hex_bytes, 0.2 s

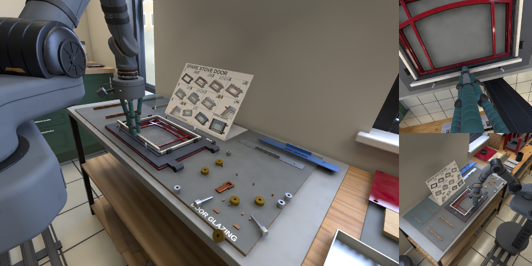R -224 324 667, 2 100 3, 97 -1 -25, 14. Base. Camera 385, 3 43 90, 100 -7 0

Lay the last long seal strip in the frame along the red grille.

7F681B8287FC7E3800FFF800800800
